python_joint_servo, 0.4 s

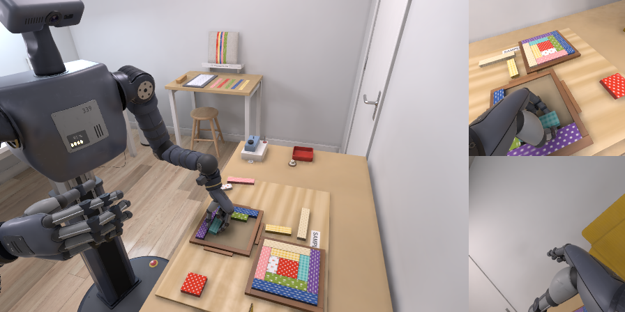R joints 17 24 11 124 -95 52 -131, 495 -166 482, 10 99 5, 96 -11 26, 96, tips 15 -12 123, 21 106 124, 4 106 125, -13 107 122, -28 104 102. L joints -11 18 -4 119 23 -77 41, 403 190 37, -13 -46 -88, -91 -29 29, 15, tips 16 -26 124, 15 -67 125, 7 -45 62, -10 -43 56, -22 -42 51. Torso joints 779. Base. Camera 860 -313 751, -50 69 -53, 82 57 -3
right.servo_j([0.291, 0.418, 0.201, 2.169, -1.650, 0.912, -2.284])
right.gripper.move(0.096)
right.move_thumb(0.015, -0.012, 0.123)
right.move_index(0.021, 0.106, 0.124)
right.move_middle(0.004, 0.106, 0.125)
right.move_ring(-0.013, 0.107, 0.122)
right.move_little(-0.028, 0.104, 0.102)
left.servo_j([-0.190, 0.307, -0.075, 2.080, 0.396, -1.351, 0.718])
left.gripper.move(0.015)
left.move_thumb(0.016, -0.026, 0.124)
left.move_index(0.015, -0.067, 0.125)
left.move_middle(0.007, -0.045, 0.062)
left.move_ring(-0.010, -0.043, 0.056)
left.move_little(-0.022, -0.042, 0.051)
torso.move(0.779)
base.move(0.000, 0.000, 0.000)

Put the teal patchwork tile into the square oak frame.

left.servo_j([-0.177, 0.309, -0.072, 2.118, 0.398, -1.394, 0.734])
left.gripper.move(0.025)
left.move_thumb(0.015, -0.016, 0.124)
left.move_index(0.015, -0.076, 0.126)
left.move_middle(0.007, -0.044, 0.065)
left.move_ring(-0.010, -0.042, 0.057)
left.move_little(-0.021, -0.041, 0.051)
